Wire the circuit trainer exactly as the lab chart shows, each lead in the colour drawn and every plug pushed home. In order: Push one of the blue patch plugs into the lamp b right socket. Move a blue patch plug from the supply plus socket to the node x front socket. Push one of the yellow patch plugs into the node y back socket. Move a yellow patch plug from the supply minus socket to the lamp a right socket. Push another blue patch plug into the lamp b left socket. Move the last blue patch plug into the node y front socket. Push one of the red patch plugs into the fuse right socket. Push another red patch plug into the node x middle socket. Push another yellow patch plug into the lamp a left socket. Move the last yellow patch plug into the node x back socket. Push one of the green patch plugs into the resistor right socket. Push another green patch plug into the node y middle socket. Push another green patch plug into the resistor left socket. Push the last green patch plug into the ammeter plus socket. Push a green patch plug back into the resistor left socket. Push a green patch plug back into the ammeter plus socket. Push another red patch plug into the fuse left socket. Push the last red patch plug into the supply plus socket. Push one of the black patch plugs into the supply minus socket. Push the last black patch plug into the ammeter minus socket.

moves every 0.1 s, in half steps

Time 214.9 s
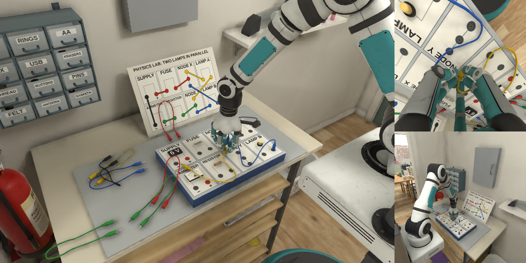C539 R528681451500600500407500463015t500482647i520493651m508511647r492511647l486496647e582538417

Rt500505499
hold
hold
Rt500508499i484506493m496494499r505493499l508503499
Ri485505494
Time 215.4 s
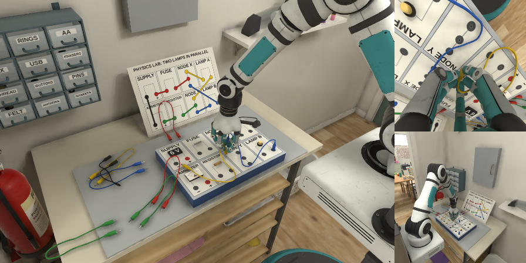C539 R528681451500600500407500463010t500487646i518494650m508511647r492511647l487496647e582538417

Rt500507499
Rt500505498i491503496m496495497r504495497l508502497
Rt500508497i487505492m494492495r506491494l511503494
Rt500510495i485506491m492489493r509488491l515504491
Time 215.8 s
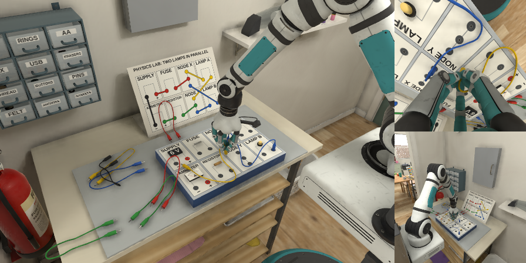C539 R528681451500600500407500463004t500491647i511496648m506508647r494509648l490497648e582538417

Rt500512494r510486490l516504490
Rt500514492m492489493l517504490
Rt500514491m491488492r509486490
hold
